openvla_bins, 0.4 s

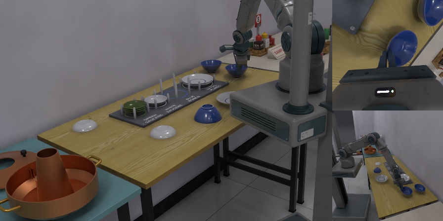R 359 -196 2056, 5 66 75, -7 -74 66, 4. Base. Camera 679, -8 -92 -38

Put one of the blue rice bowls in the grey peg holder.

126 103 117 128 128 128 0 128 128 128
